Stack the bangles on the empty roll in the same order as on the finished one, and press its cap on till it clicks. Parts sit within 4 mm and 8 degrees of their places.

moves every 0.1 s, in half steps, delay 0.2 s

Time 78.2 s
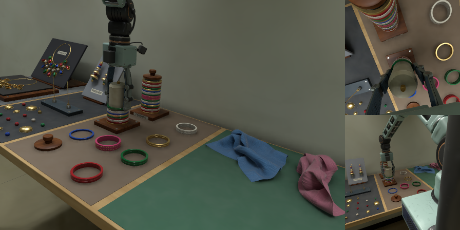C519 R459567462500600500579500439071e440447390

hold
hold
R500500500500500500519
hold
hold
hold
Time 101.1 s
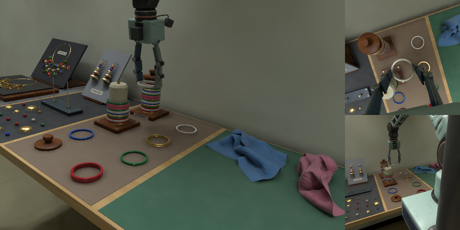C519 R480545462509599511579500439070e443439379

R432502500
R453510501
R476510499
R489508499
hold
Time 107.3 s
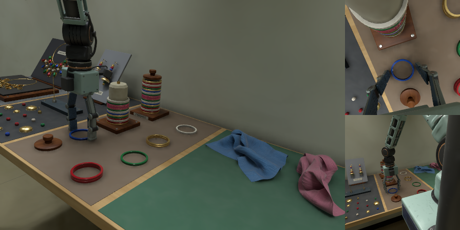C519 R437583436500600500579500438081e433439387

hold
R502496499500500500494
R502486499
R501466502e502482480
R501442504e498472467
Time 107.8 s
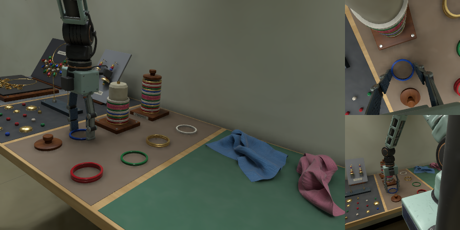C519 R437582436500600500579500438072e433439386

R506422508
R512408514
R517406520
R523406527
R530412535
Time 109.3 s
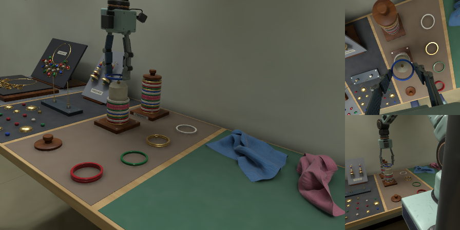C519 R458542461500600500579500438071e437437382

R500502500
hold
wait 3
R500510500
R500522500
R501530502
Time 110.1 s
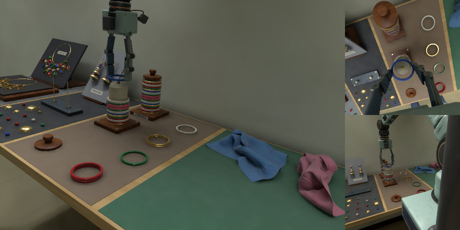C519 R459542462500600500579500438071e438438382

R501532502
R500536500
R500542500
R500540500
R500536500
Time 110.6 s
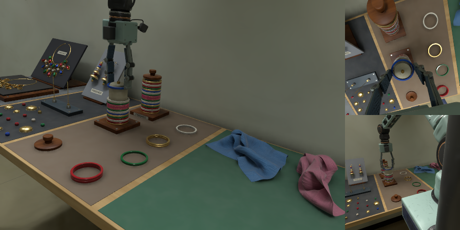C519 R459550462500600500579500438071e439441385

R500526500
R501514502
R500504500
hold
hold
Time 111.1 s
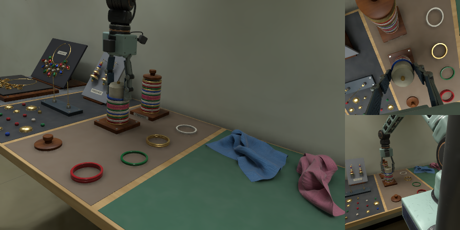C519 R459558462500600500579500438071e440444387

R500500500
R500500500500500500518
hold
hold
hold
R501500502
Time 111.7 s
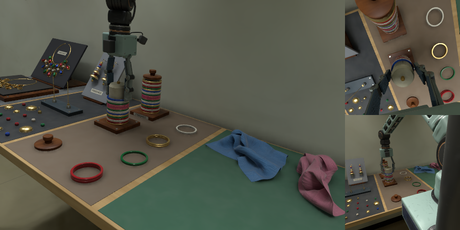C519 R459559462500600500579500438080e440444387

R508498509
R517494520
R530488538
R544480549
R560476536
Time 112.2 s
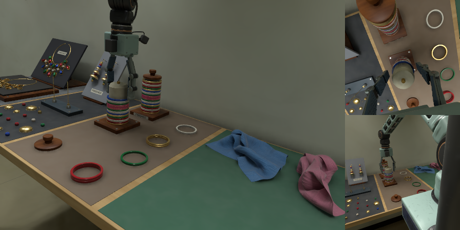C519 R461558464500600500579500438090e441446388

R567476508
R569478470500500500500
R570484440
R563496420
R555508411e529468438
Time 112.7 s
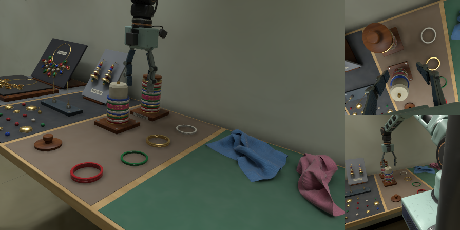C519 R476552469500600500579500438090e446453391

R546524409e529474441
R540540414
R531560426
R526576438
R517576459
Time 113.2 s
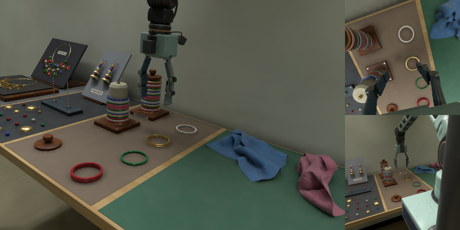C519 R491556446500600501579500438090e453446376

R509568477
R502548490
R500530497
R498512501
R498506501
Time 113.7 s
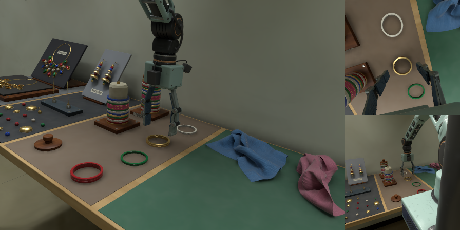C519 R495574436500600500579500438090e458451374

R500502500
hold
hold
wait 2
R500508500
R500518500
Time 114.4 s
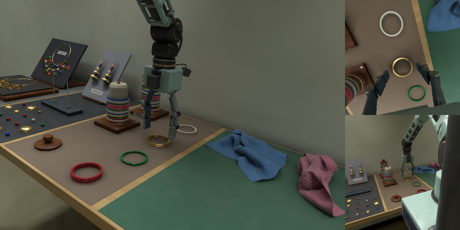C519 R495576436500600500579500438090e459452375

R500524500
R501522502
R500518500
R500510500
R500504500
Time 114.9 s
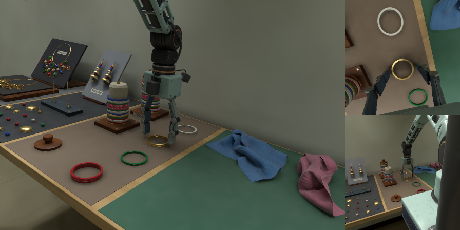C519 R495581436500600500579500438090e460455376

hold
hold
hold
R500500500500500500478
hold
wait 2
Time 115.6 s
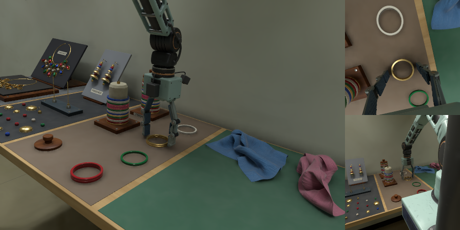C519 R495582436500600500579500438088e460455377

hold
hold
R500492500
R500480500500500500496
R498460501
R494436502
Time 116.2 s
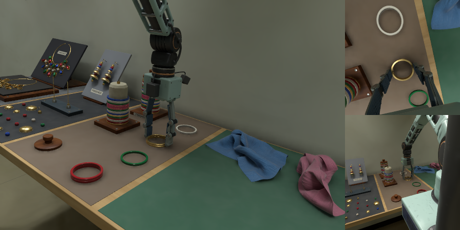C519 R495582436500600500579500438070e460455376

R485416510
R473404518e473456484
R462406527
R455410533
R441422542
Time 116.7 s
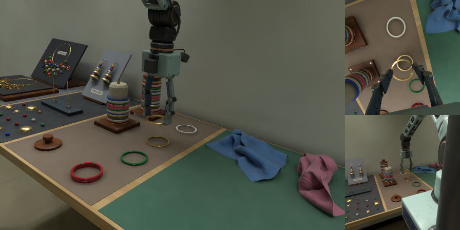C519 R492563438500600501579500438070e455445373

R432434550
R425448556
R421462559
R425478556
R432496550
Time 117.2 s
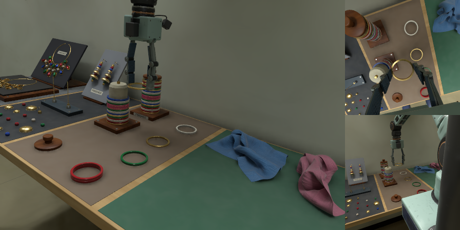C519 R476543450500600500579500438070e444437375

R449508538
R468510524
R486508512
R495504504
R498502501
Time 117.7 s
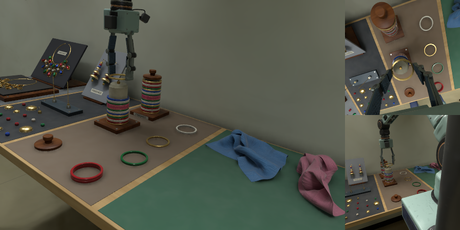C519 R460542461500600499579499438070e437438382

hold
hold
R500502500
hold
hold
hold
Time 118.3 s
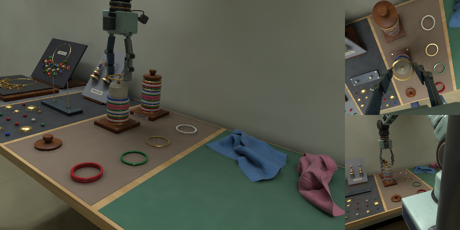C519 R459543462500600500579500438070e437438383

R500508500
R500520500
R500528500
R500532500
R500534500
R500538500
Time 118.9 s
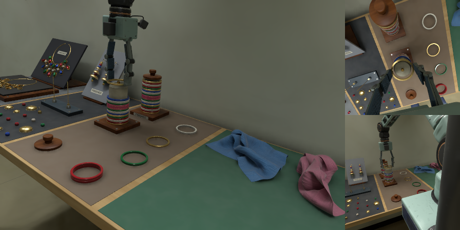C519 R459547462500600500579500438070e438440384

R501536502
R501532502e512514505
R500522500
R500514500
hold
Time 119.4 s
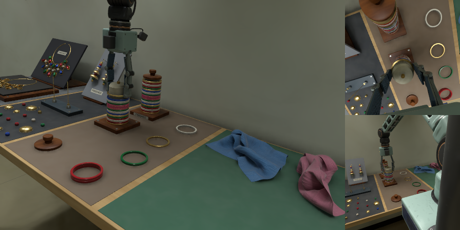C519 R459556462500600500579500438070e440443386

hold
hold
R500500500500500500519
hold
hold
hold
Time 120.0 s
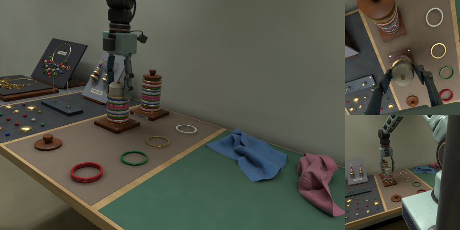C519 R459558462500600500579500438070e441444387

R497500497
R491496489
R483492477
R475488464
R473490450
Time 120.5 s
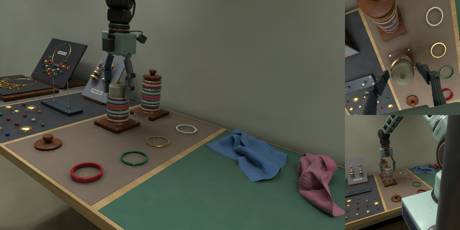C519 R458558461500600500579500438090e440443386

R491500434
R513514420
R537526411
R550534408
R557538412
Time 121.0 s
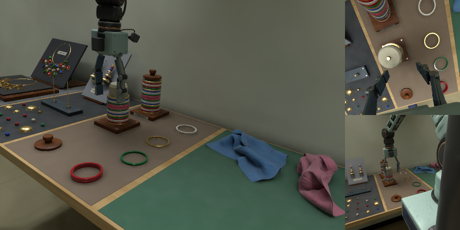C519 R455557446500600500579500438090e438434377

R560540413
R562542416e540510463
R561544417
R553544426
R543538437
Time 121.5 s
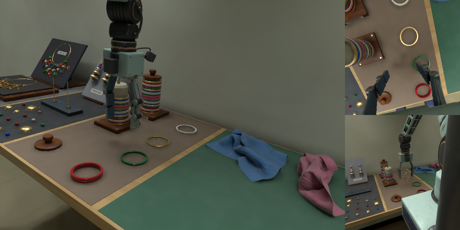C519 R471567422500600500579500439089e446433366

R527526458
R515516477
R507508489
hold
R502502499
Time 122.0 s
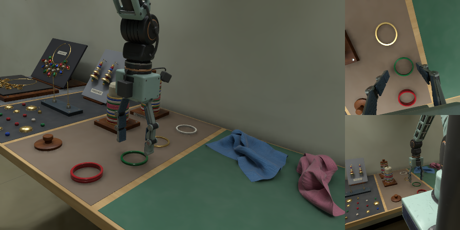C519 R481576408500600500579500438090e453436360

hold
hold
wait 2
R500510500
R500520500
R500526500
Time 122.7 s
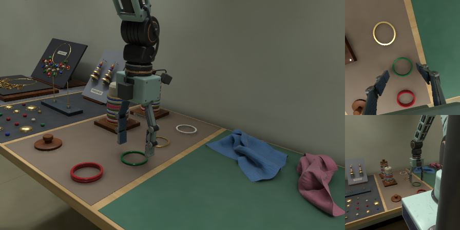C519 R481576408500600500579500438090e453436360

R500524503
R500518503
R500512500
hold
hold
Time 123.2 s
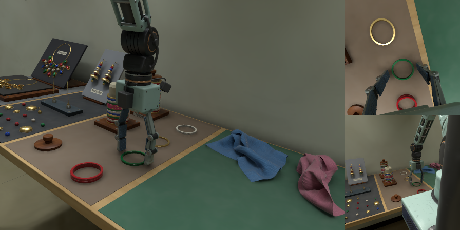C519 R481582408500600500579500438090e455440363

R500500500
hold
R500500500500500500478
hold
hold
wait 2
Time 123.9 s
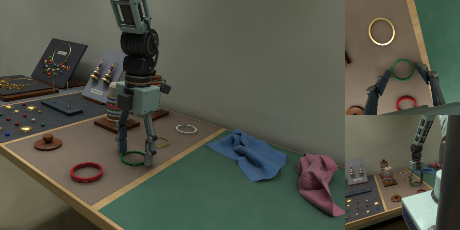C519 R481583408500600500579500438082e455440363

hold
R500500500500500500496
R500490500
R500476503
R495452512
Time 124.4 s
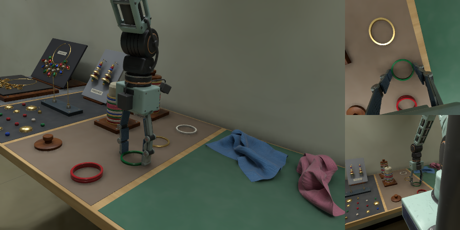C519 R481583408500600500579500438071e455440363

R489434528
R482422544
R477420556
R474420565
R472426569e475486511
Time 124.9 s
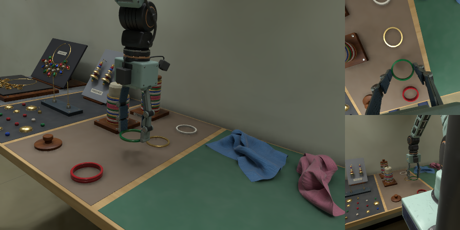C519 R478567415500600500579500439071e449433361

R470432573e480494517
R470438578e481498524
R468444583e485504531
R466450587
R466460589
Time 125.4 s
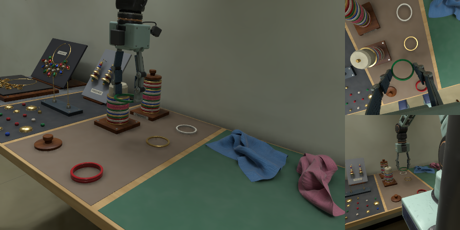C519 R470548434500600500579500438071e441429365

R465474588
R468492580
R473504567
R484510546
R492510525
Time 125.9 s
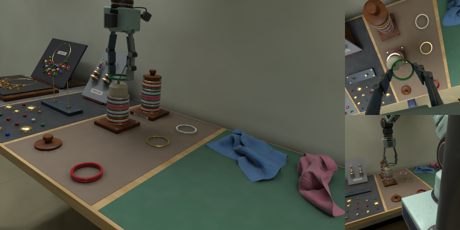C519 R461541457500600499579500438071e438435377

R496506511
R498504504
hold
R500500500
hold
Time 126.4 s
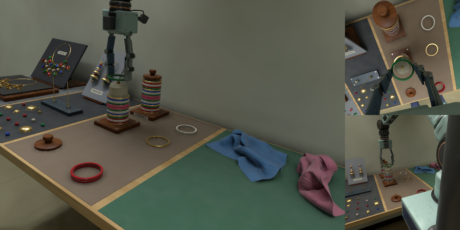C519 R459542462500600500579500438071e438438382

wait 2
R500512500
R501526502
R501536502
R500536500
R500540500
R500540500
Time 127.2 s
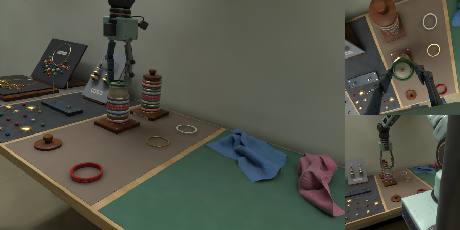C519 R459548462500600500579500439071e439440384

R500530500
R500520500
hold
hold
hold
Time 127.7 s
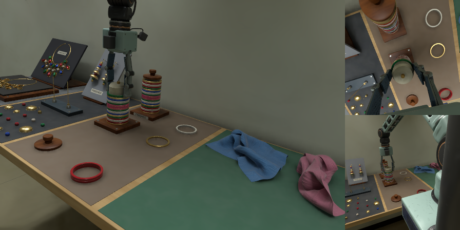C519 R459556462500600500579500438071e440443386

hold
hold
R500500500500500500519
hold
hold
hold
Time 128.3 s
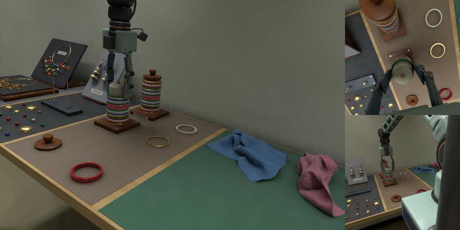C519 R459556462500600500579500438076e440443386

hold
hold
R496498495
R488496486
R474490467
R460486444e483454459
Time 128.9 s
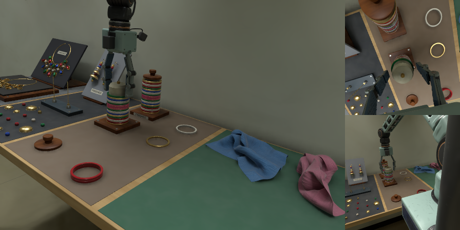C519 R458556461500600500579500438090e440443386

R457488421e480446446
R465498404e478446440
R477508393e481450440
R492518392e487462445
R501526394e494472450
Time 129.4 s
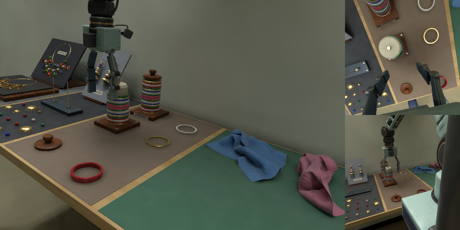C519 R449554442500600501579500438090e435431374

R509534393
R514536393
R518538395
R519540399497500500500
R522544400
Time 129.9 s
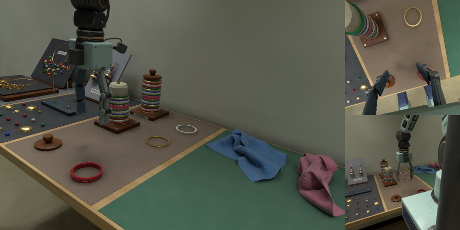C519 R451562413500600501579501439090e433423360

R520544407
R517542418
R510532441
R506522464
R503512482
